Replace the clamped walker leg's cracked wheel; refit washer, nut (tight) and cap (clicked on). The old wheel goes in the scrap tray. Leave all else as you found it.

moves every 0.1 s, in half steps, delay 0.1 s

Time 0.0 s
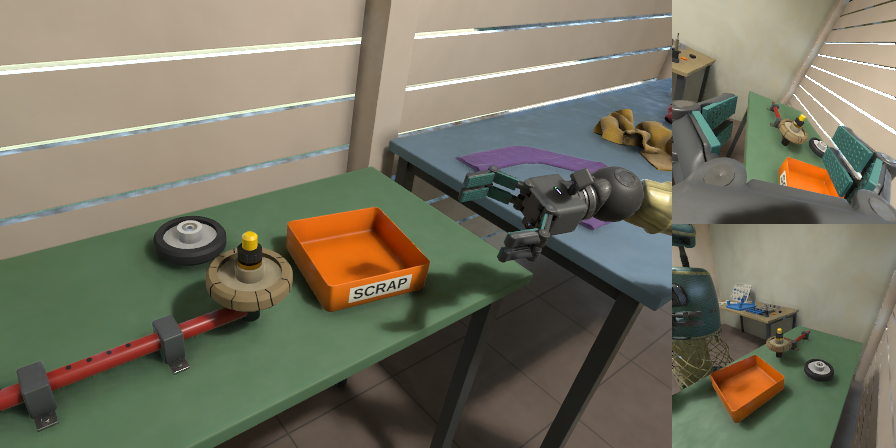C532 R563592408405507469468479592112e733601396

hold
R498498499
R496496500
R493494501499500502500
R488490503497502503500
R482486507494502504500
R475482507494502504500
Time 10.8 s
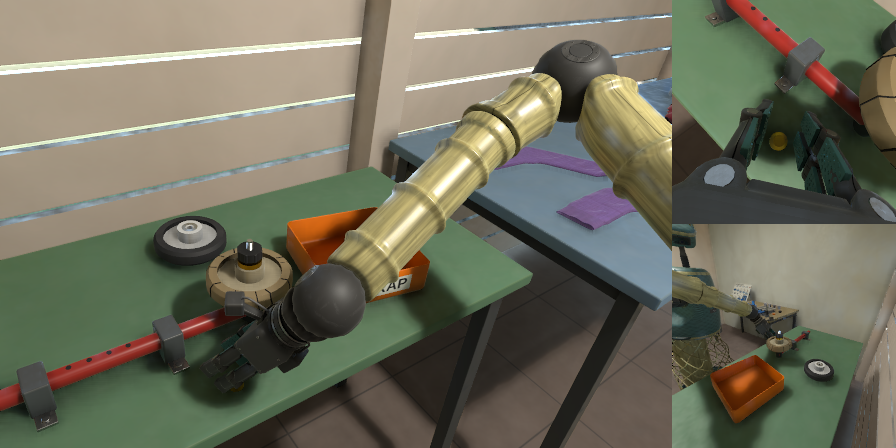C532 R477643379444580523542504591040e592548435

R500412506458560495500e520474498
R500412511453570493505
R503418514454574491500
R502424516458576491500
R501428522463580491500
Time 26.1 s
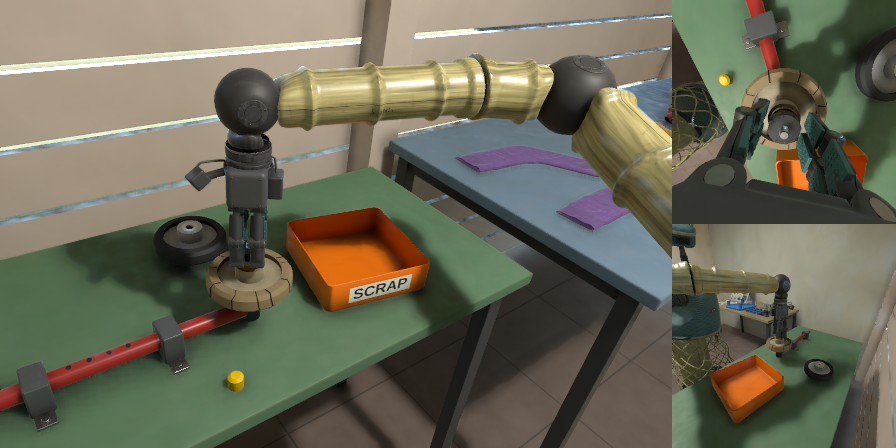C532 R479616412500600500503500600049e595553438

R500498500500602500500e503488497
R501498498499602502500
R500502500499604502500
R500500500500604500500e500484496
R501498498500604500500
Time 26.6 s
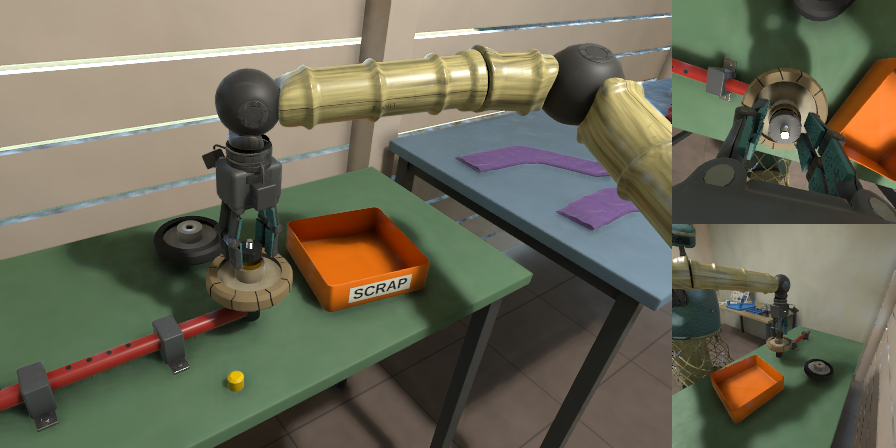C532 R479616412500600500584500554049e595548437

R499498497500602500500
R499498497500602500500e500482494
R500498500500604500500
R501500498500602500500
R501500498500602500500e499482493
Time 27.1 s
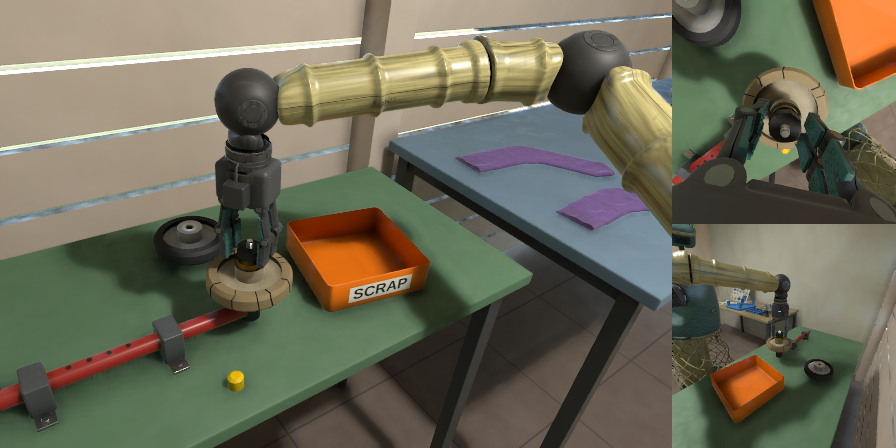C532 R479616412500600500592500461049e595544435

R500498500500594500464
R500500500500552500500
R500500500500502500500
R501500498500450500500
R501498498500414500500
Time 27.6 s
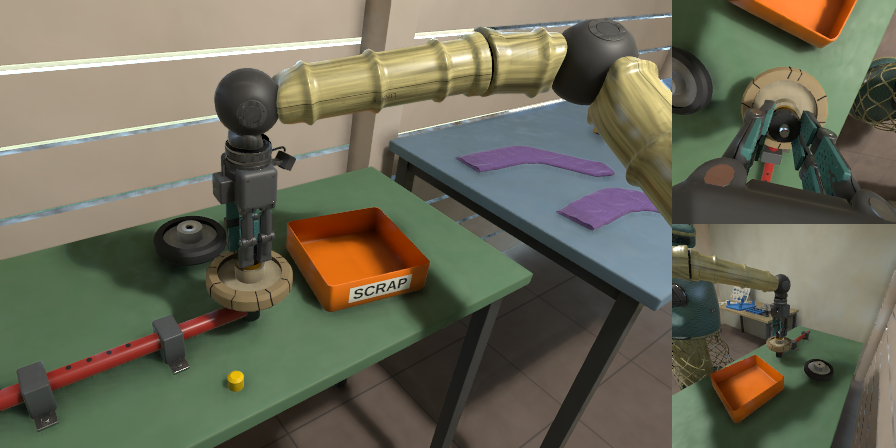C532 R479616412500600500556500417034e594540434

R500498500500398500500e502524510
R500498500500396500500
R498498499500396500500
R498498499502398501500e500520506
R498496499502398501500
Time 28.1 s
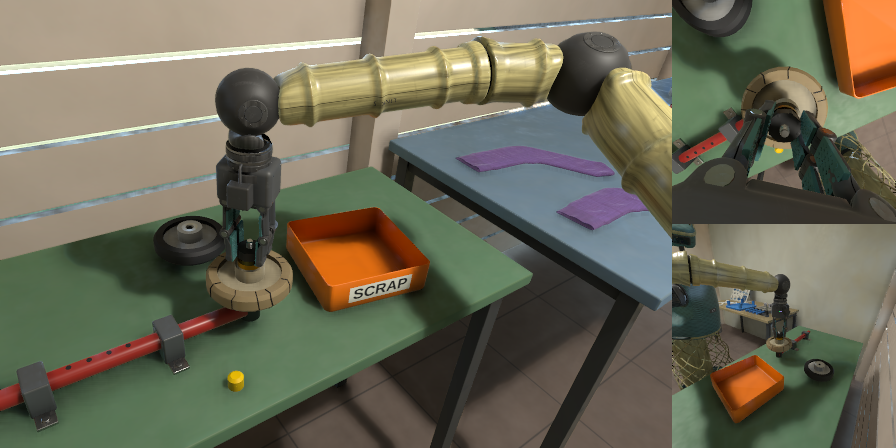C532 R479616412500600500600500492033e595545436

R498496499501396498500
R497496501502396501500
R497496501502396501500e498518506
R497496501503396499500
R496496500502398501500
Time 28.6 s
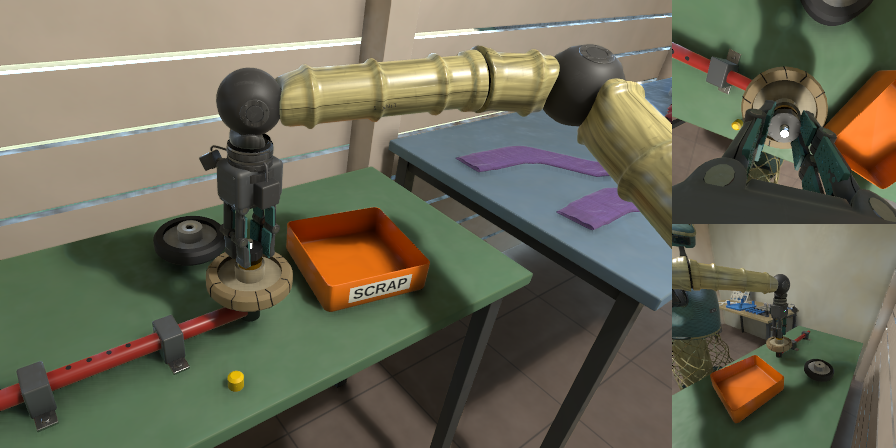C532 R479616412500600499563501577033e595550437

R496496500502398501500e497516503
R496494500502396501500
R496494498502396501500
R494494498502396501500
R494494498502396501500e497514503
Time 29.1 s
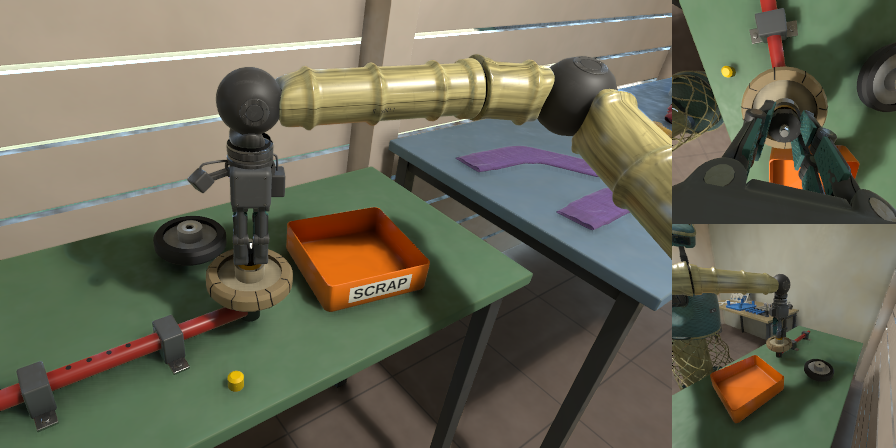C532 R479616412501600499473501596033e595554438

R494494498502396501500
R494494498502396501500
R495492496501398503500
R495492496501396503500e501512503
R495492496501396503500e497518503
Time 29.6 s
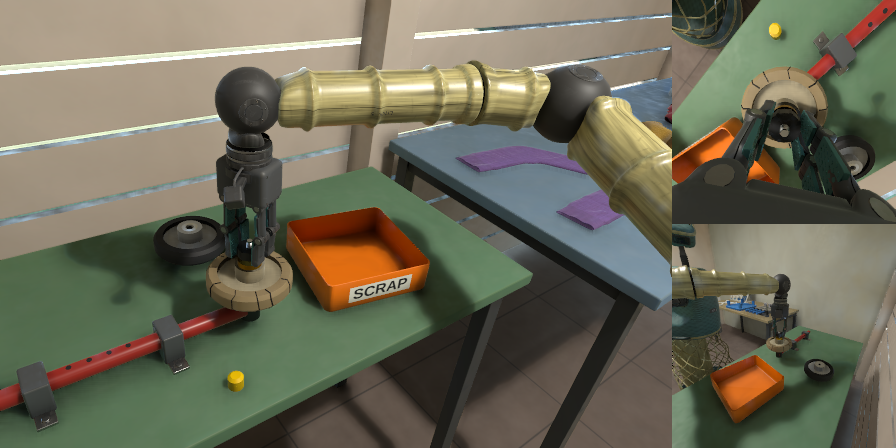C532 R479616413501600500405501532033e595557439

R497492497501396503500
R497492497501398503500
R497492497499396502500
R497490497499396502500
R497490497499396502500e499512502
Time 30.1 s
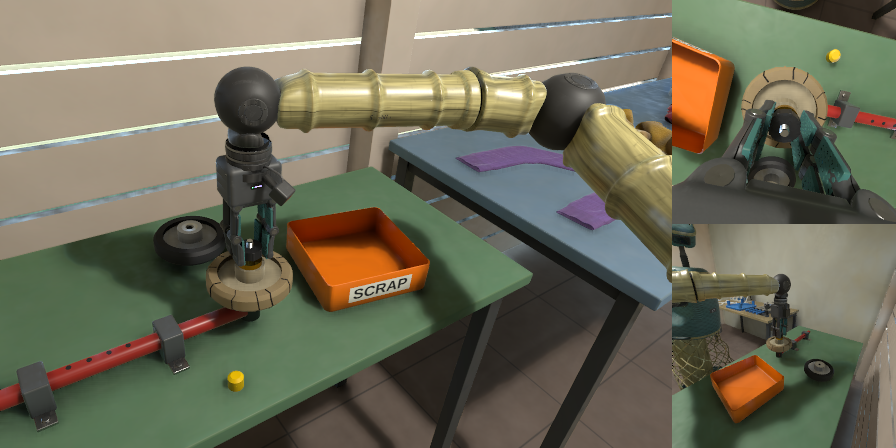C532 R479616413501600500420501440033e594561440

R497490497500396500500e499512502
R499490497500396500500e499512502
R499490497499410502500
R499490497500448500500
hold
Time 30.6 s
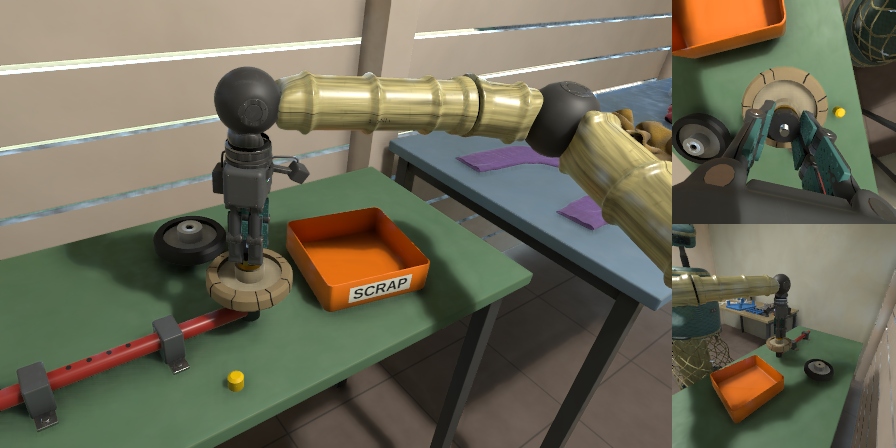C532 R479616413500600500501500400033e594564440

hold
R499490497500504500515
R499490497500514500500
R499490497499550502500
R501500498500584500500
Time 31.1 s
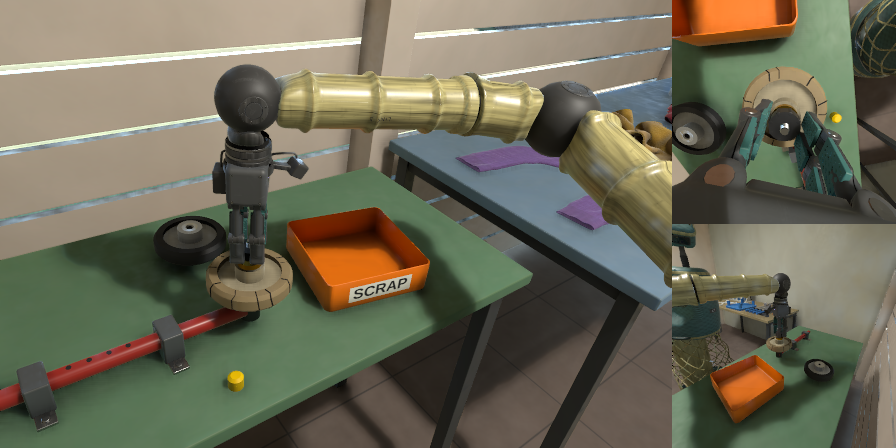C532 R479614413500600500504500400049e594563440

R500504500500600500500e503492499
R500502500500604500500
R501500498500604500500
R501498498500604500500e503492499
R499500497499604502500
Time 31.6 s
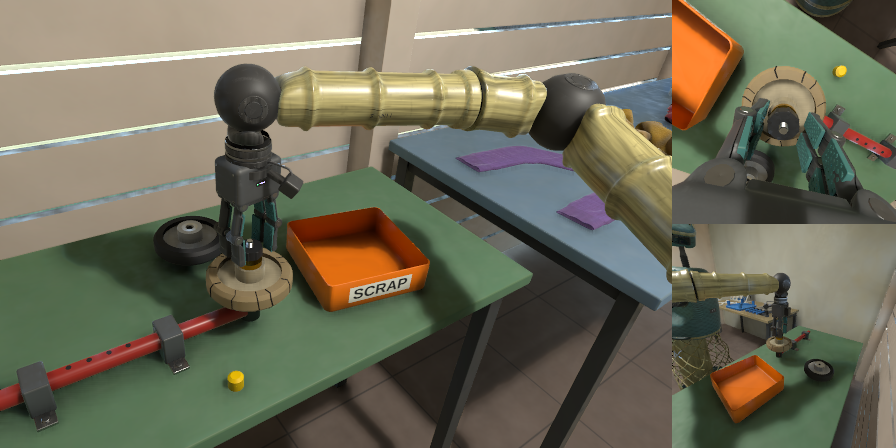C532 R479615413500600500425500434049e594560440

R500500500499602502500
R500500500500602500500
R501500498498602499500e496494498
R499500497500604500500
R500500500500604500500
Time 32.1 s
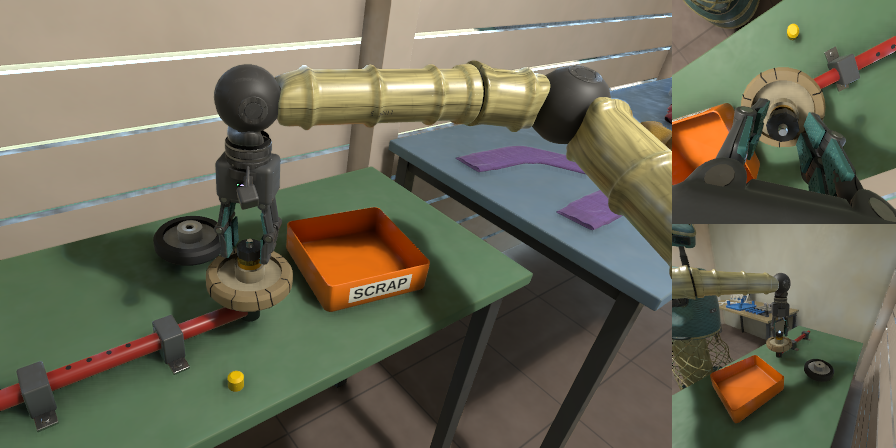C532 R479615412500600500403500524049e595558439

R501500498499602502500
R499498497499602502500e501492498
R501500498500604500500
R500502500500604500500
R500500500500602500500
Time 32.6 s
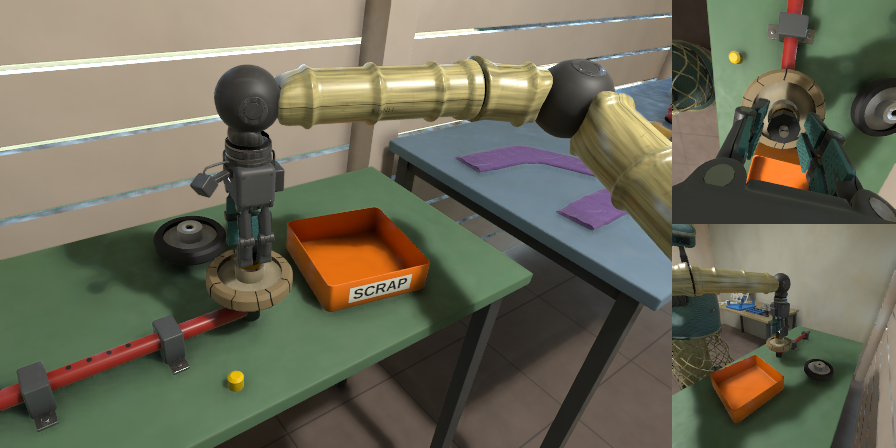C532 R479615412500600500465500594049e595555438

R501498498500604500500e503486497
R501498498499604502500
R500500500500604500500
R500500500500602500500e500486496
R499500497500602500500
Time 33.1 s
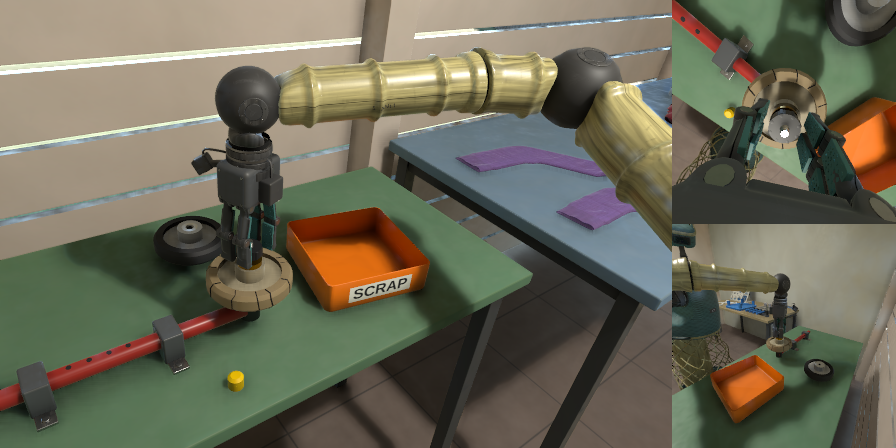C532 R479615412500600500558500582049e595550437

R501500498500602500500
R500498500500602500500e500484496
R500500500500604500500
R498500499502604501500
R499500497502604501500e500482494
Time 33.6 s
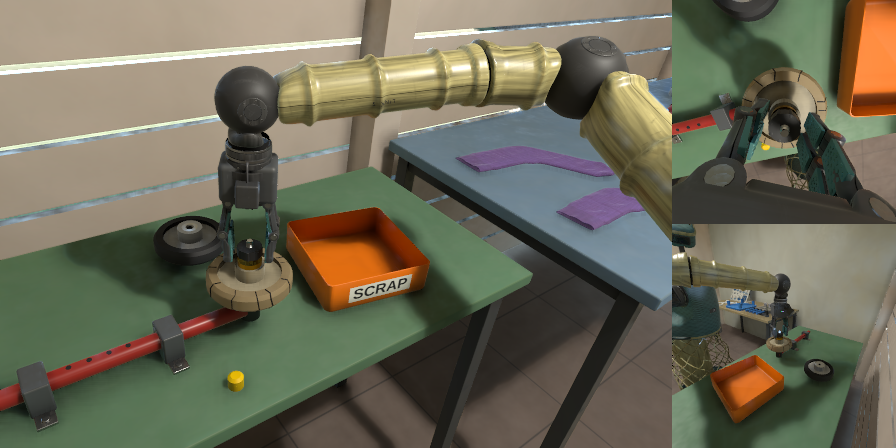C532 R479616412500600500600500499049e595546436

R500498496499604502500
R501500498499604502500
R500500500500592500464
R500500500500550500500
R500498500500502500500
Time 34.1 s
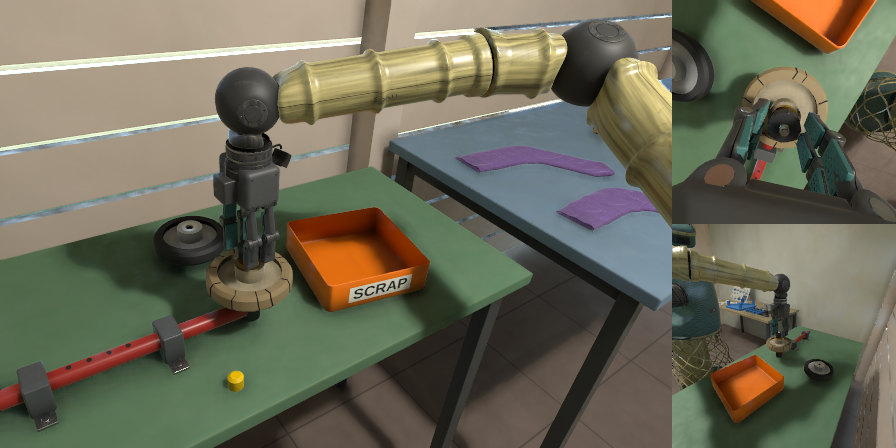C532 R479616412500600500558500419047e595540434

R499498502500450500500e501518507
R499498502500414500500
R499498502500398500500
R499498502500394500500
R497496501500394500500
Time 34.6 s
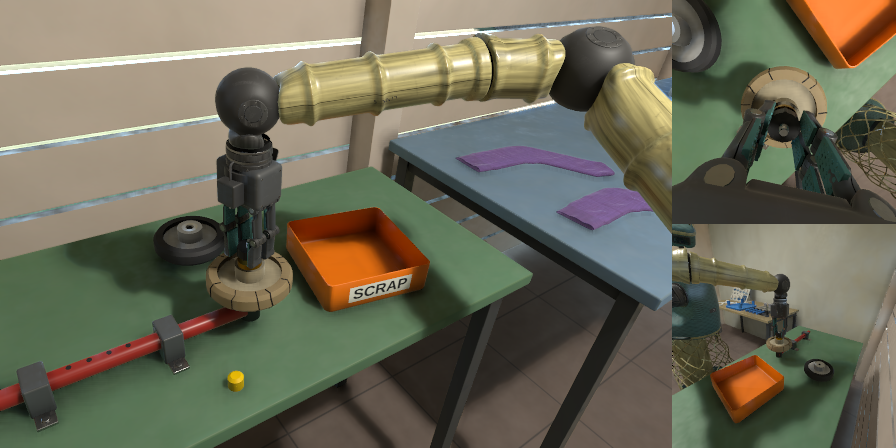C532 R479616412500600500588500453034e595543435

R497496501501394498500e500520506
R497496501503394499500
R496496500503394499500
R496496500503396499500e496520505
R496496500503396499500
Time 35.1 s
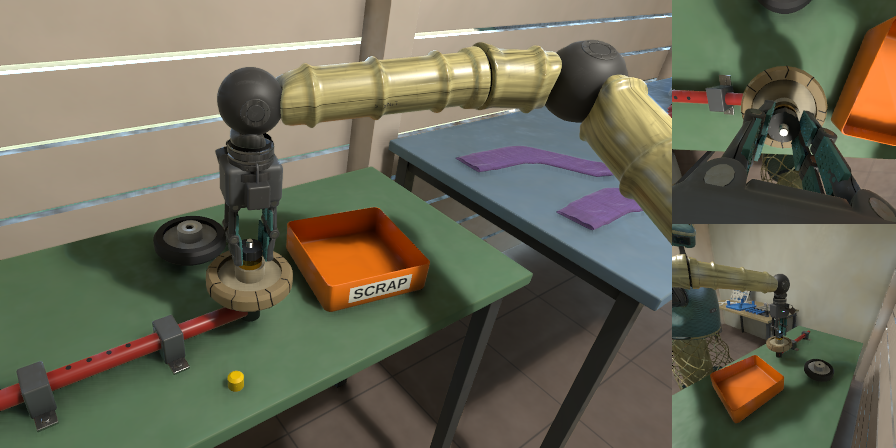C532 R479616412500600499588500547034e595548437

R496494500503394499500
R494494500503394499500
R494494500503394499500
R494494498502394501500e497514503
R494494498504394502500
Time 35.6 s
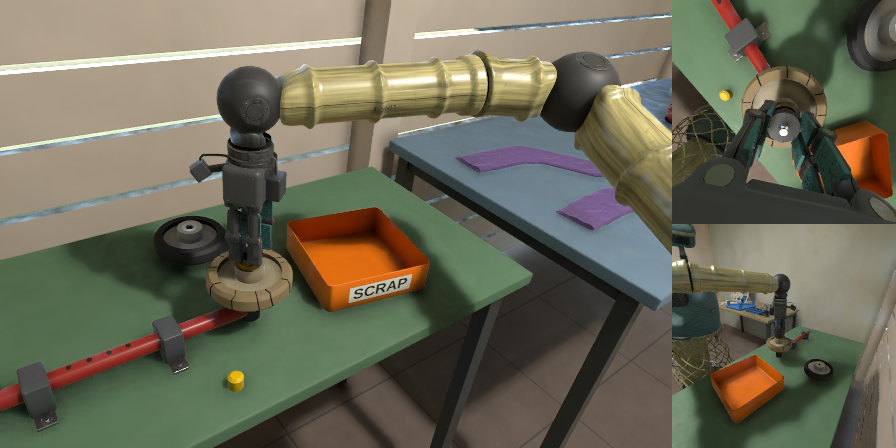C532 R479616413501600499512501599034e595552438

R494494498502394501500
R495492496502394501500e497516503
R495492496501394503500
R495492496501394503500
R496492494501394503500
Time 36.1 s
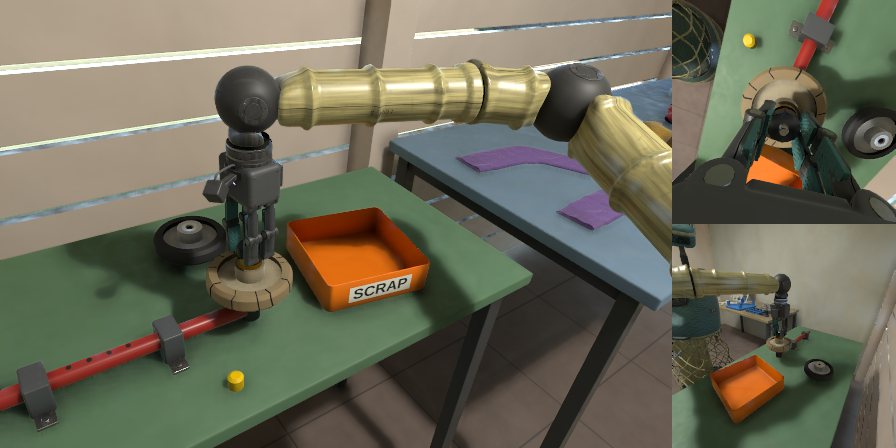C532 R479616413501600499425501566034e595557439

R496492494501396503500
R498492495501396503500e503512503
R498490495501394503500e498518504
R498490495499394502500
R500490496499394502500
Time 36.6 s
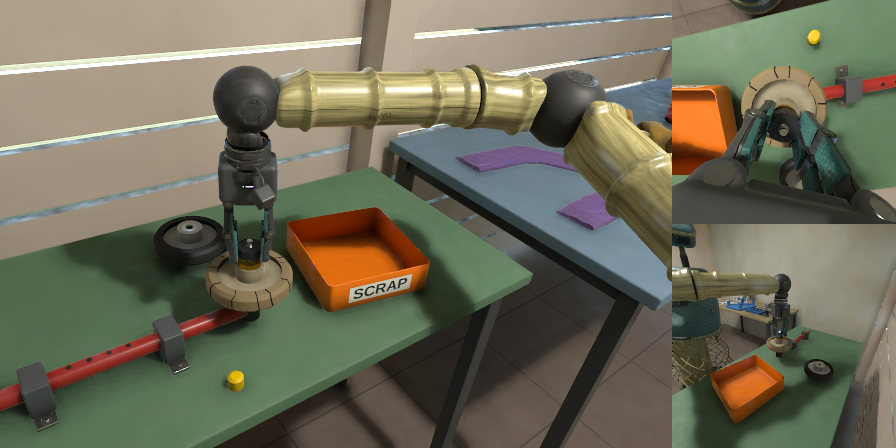C532 R479616413501600500403501476034e594560440

R499490497499394502500
R499490497499394502500
R499490497499396502500e501514503
R501488498500396500500e501514503
R500488500500410500500e501512503
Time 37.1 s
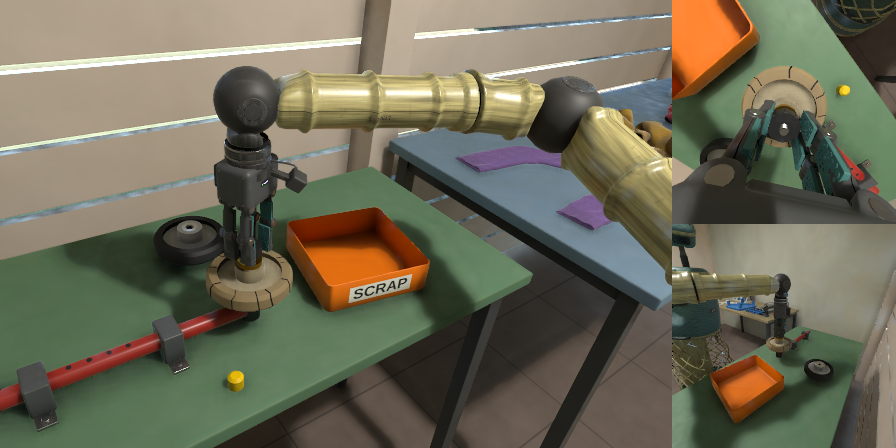C532 R479616412500600500466500406034e594563440

R500488500500448500500e502500501
Re498498499
R500488500500498500500
hold
R500488500500502500514
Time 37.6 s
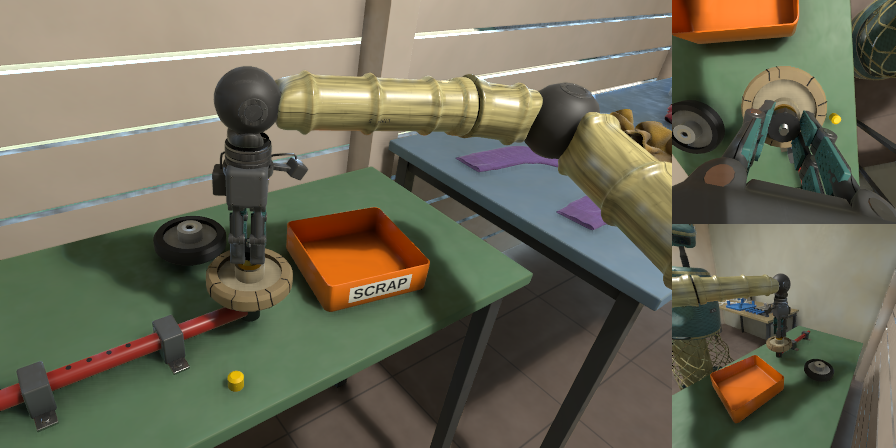C532 R479615412500600500509500400034e594565440

R500488500500506500500
R501488498498520499500
R501498498498556499500
R498504499500588500500
R500504500500602500500
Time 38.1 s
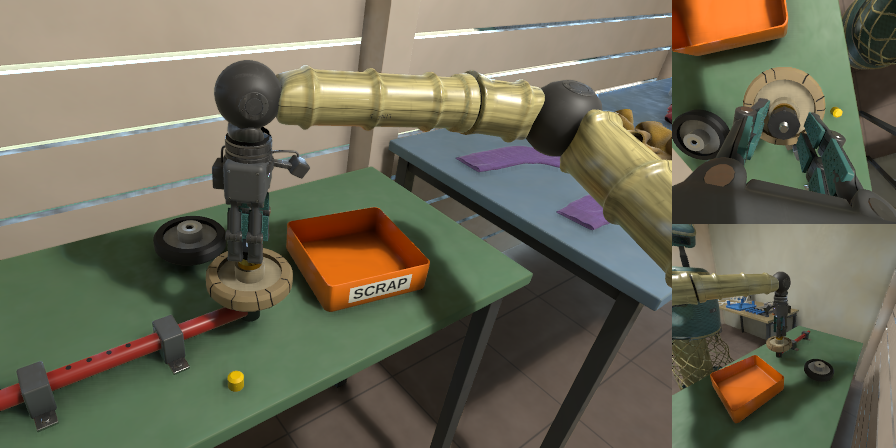C532 R479614412500600500489500401048e594563440

R501500498500604500500
R501498498499602502500e504492500
R501502498500602500500
R500502500500602500500
R498500499500602500500e503492499
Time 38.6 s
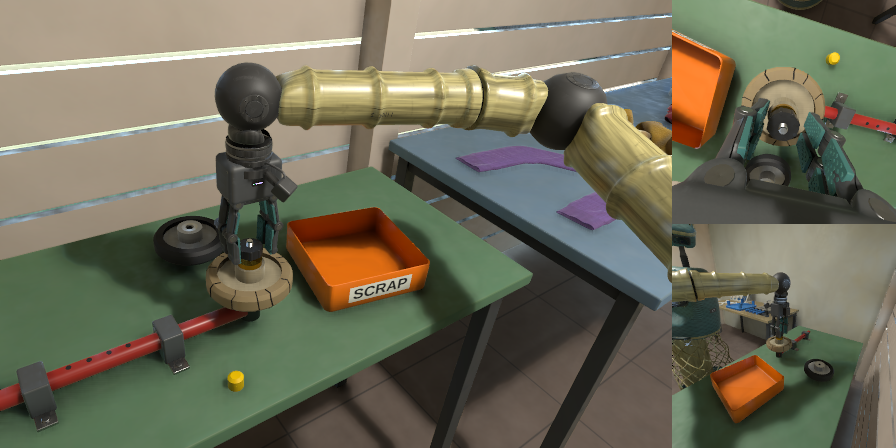C532 R479615413500600500412500452048e595560440

R499500497499602502500
R501500498500604500500
R500500500500602500500e501490498
R499500497500602500500
R501500498500604500500
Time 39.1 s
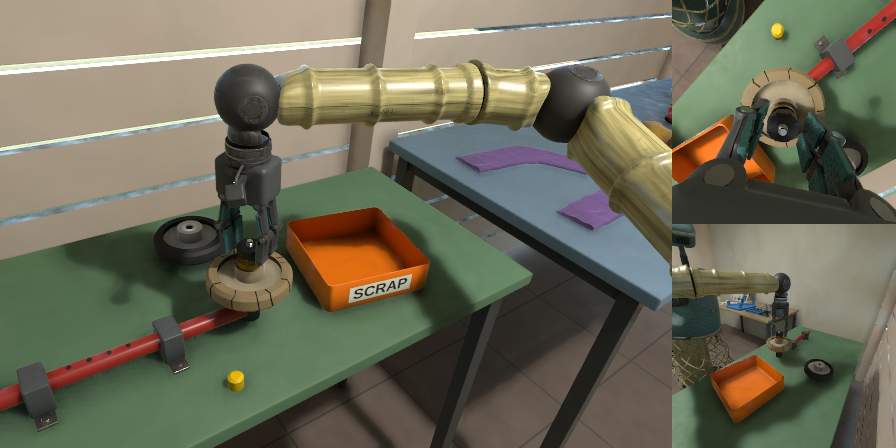C532 R479615413500600500410500544048e595557439

R501498498499602502500
R501500498499602502500e503492499
R500500500500602500500
R498500499500602500500
R499500497500600500465
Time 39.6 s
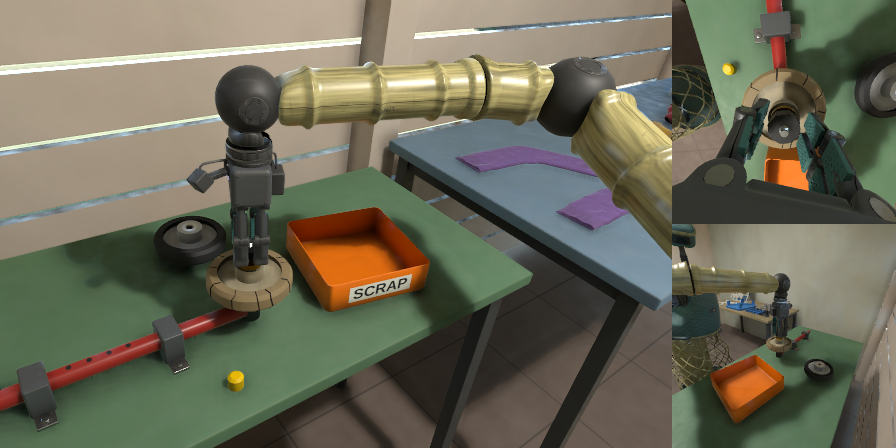C532 R479615412500600500485500599048e595554438

R501500498500566500500e501494498
R500500500500518500500
R499500497500464500500
R499498497500422500500
R499498497500400500500
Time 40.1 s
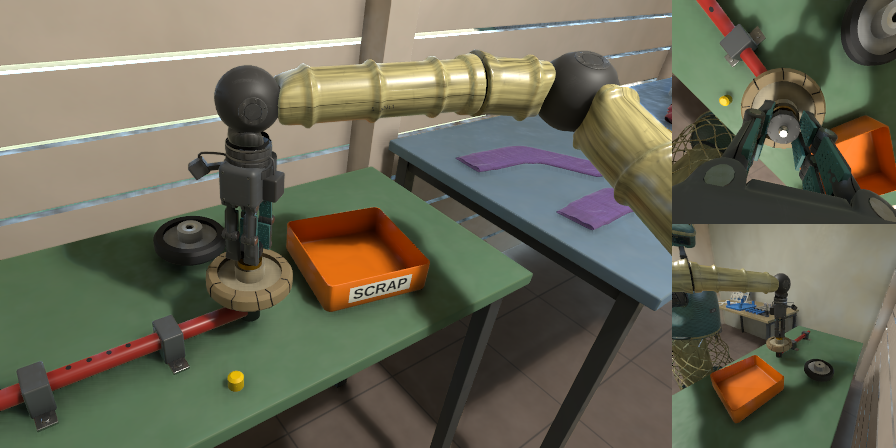C532 R479615413500600500523500597035e595552438

R499498497500394500500e502518505
R499498497500396500500
R499496497500396500500
R499496497500396500500e498516504
R498496499500396500500
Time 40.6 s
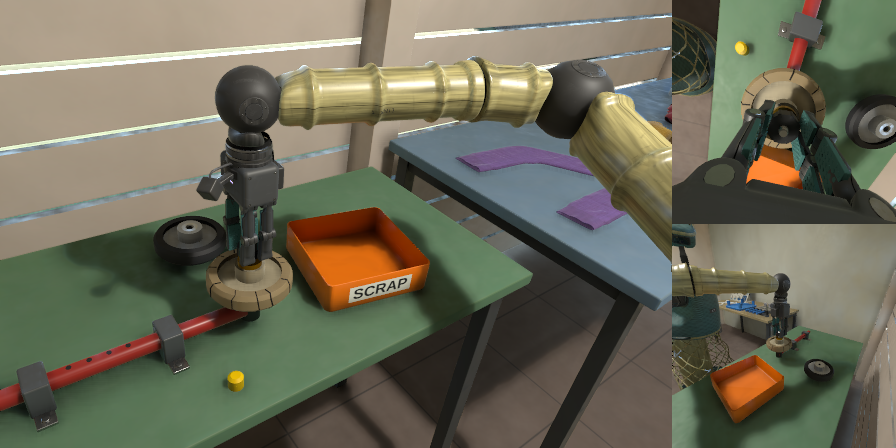C532 R479615412500600500434500575034e595556439

R498496499500396500500
R498494499503398499500
R498494499503398499500e499512502
R498494499500398500500
R497492501502396501500
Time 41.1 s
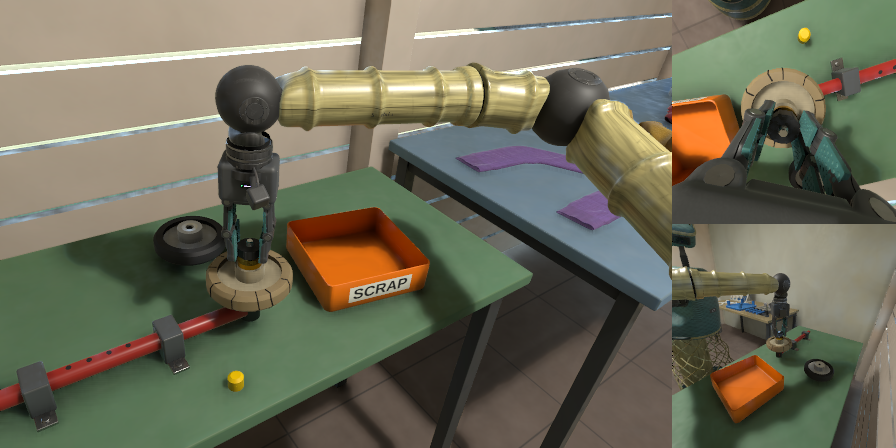C532 R479615412500600500401500489034e595559440

R497492501502396501500
R496492500502396501500e497510501
R496492500502398501500e493514501
R496490500502398501500e497508501
R496490500502398501500e496508500
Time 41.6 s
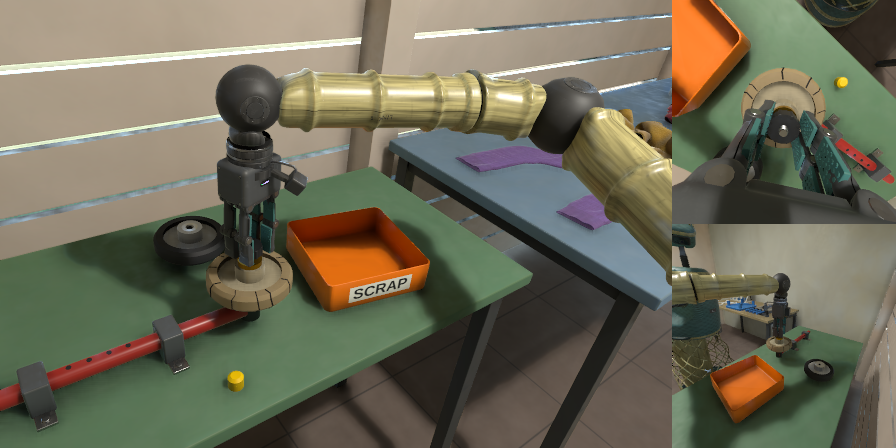C532 R479615412500600499453499412034e595563440

R496490500502416501500
R496490500502456501500
hold
hold
R494490500502504501514
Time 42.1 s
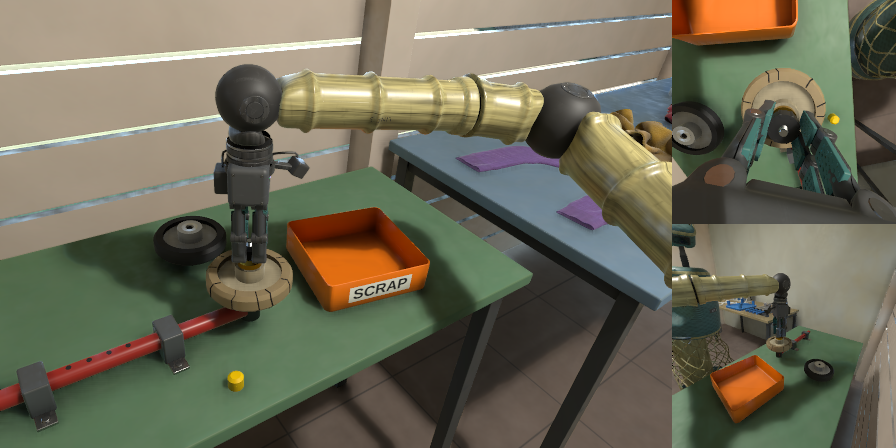C532 R479615412501600499509499400034e594565440

R494490500502514501500
R496492498502550501500
R501500498502584501500
R500500500500600500500
R500500500500602500500e503492499
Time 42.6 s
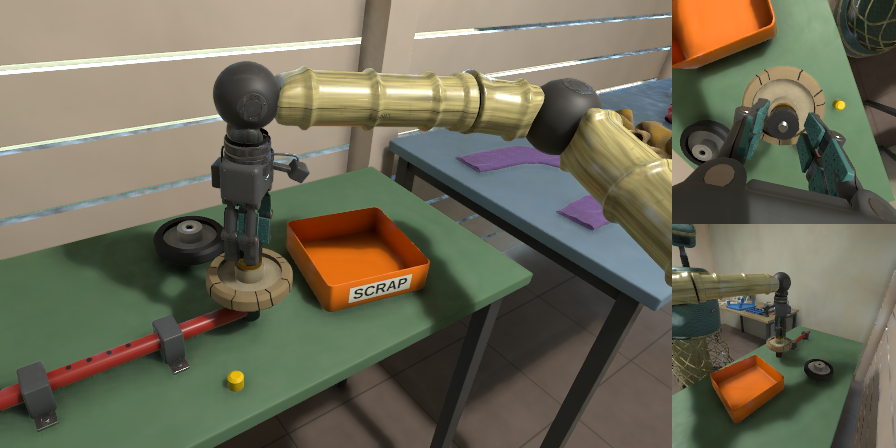C532 R479614412500600500474500403049e594562440

R499500497500602500500
R501502498500602500500
R501500498499602502500e503492499
R501500498499604502500
R500500500500602500500
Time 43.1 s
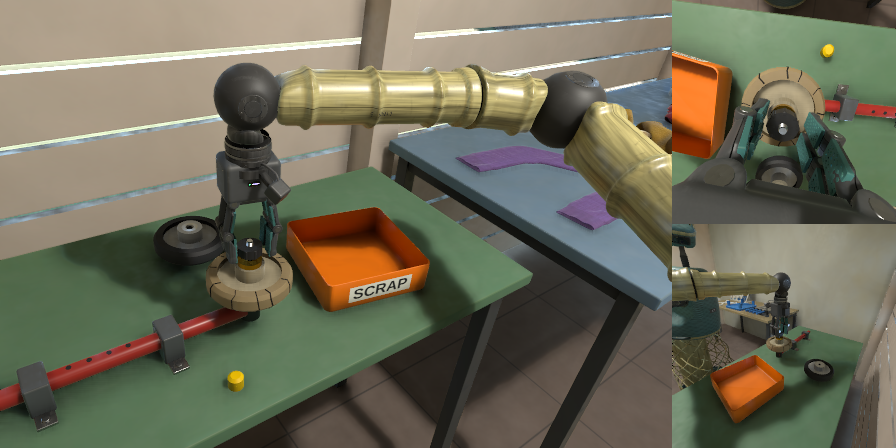C532 R479614412500600500406500466049e595560440

R500500500500602500500e499488497
R499500497500604500500
R501500498500602500500
R500500500500602500500e501492498
R501500498499602502500
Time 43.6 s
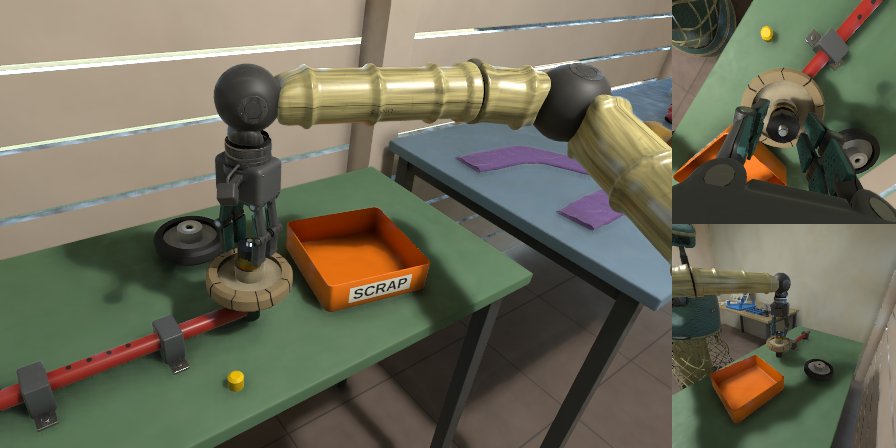C532 R479615412500600500418500558049e595556439

R501502498499604502500
R500500500500604500500
R498498499500602500500e499490497
R499500497500602500464
R501502498500572500500
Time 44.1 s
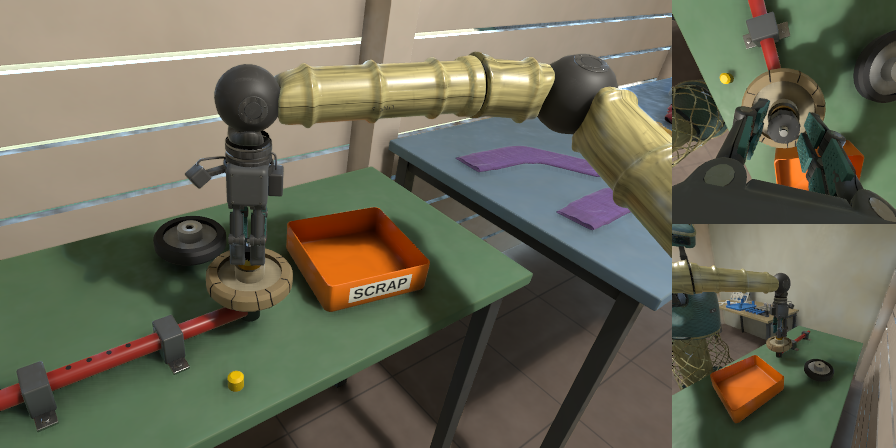C532 R479615412500600500501500600049e595553438

hold
R501498498500476500500
R501498498500428500500
R501498498500404500500
R501496498500398500500e500518504
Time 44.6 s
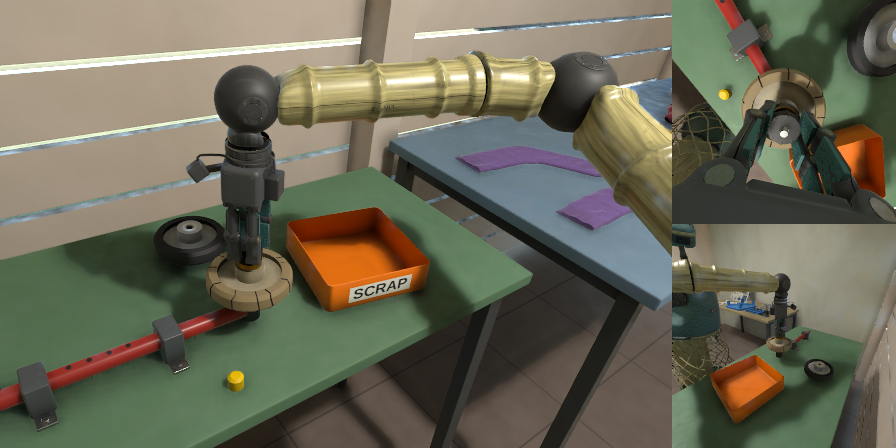C532 R479615412500600500509500600033e595553438

R501496498500398500500
R500496500500396500500
R500494500500396500500
R500494500500398500500e498514504
R500498500501398498500
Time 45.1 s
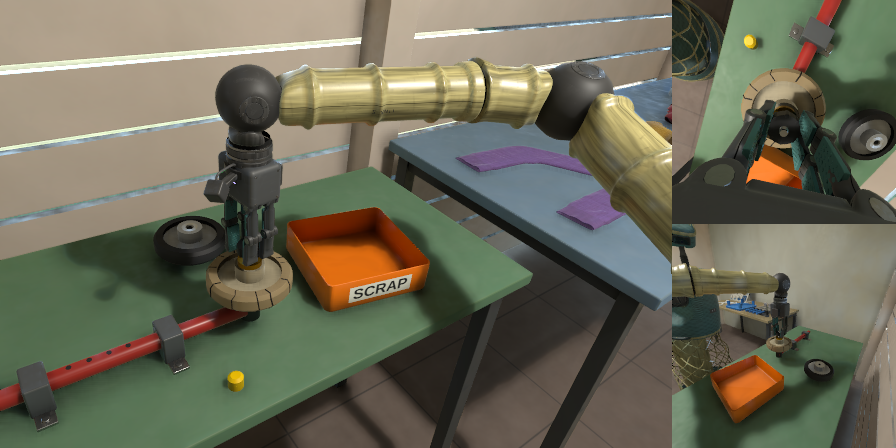C532 R479615412500600500423500564033e595556439

R498500499503396499500
R498500499502398501500e499512502
R500498500500398500500
R499498502500398500500
R498498499500398500500e497516503
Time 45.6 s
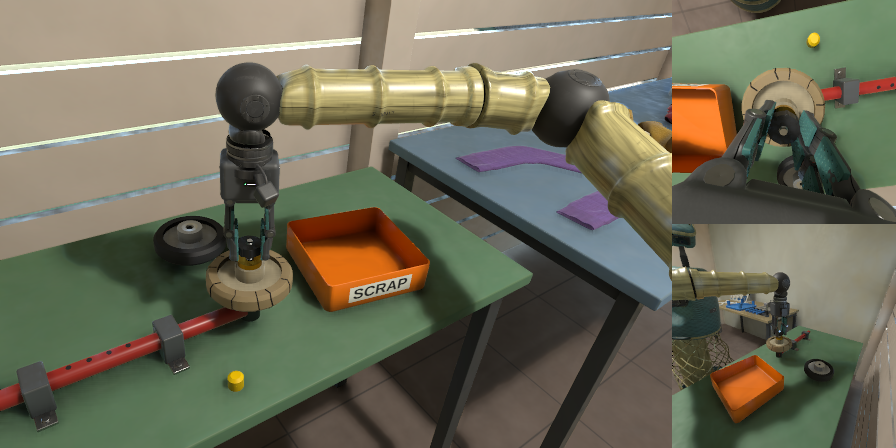C532 R479614412500600500404500473033e595559440

R498498499502398501500
R497498501502396501500
R498498499502396501500
R498498499502398501500e497512501
R498498499500410500500
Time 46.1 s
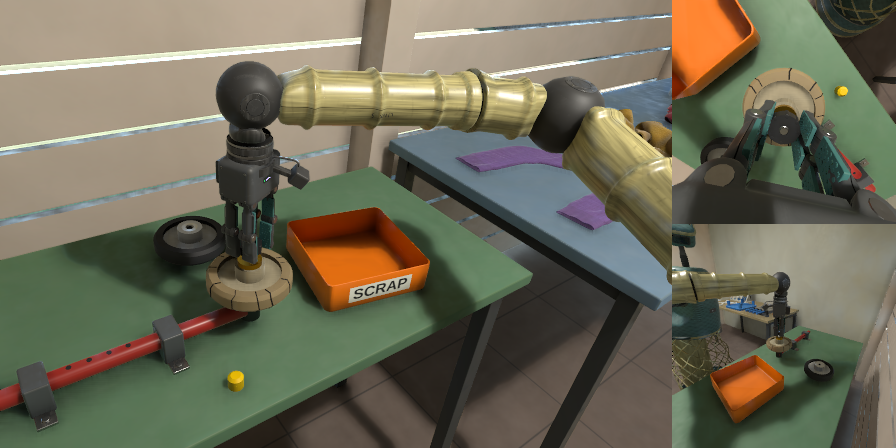C532 R479614412500600500467500406033e595562440

R498498499500448500500
hold
hold
R499484497500500500500
R499468497
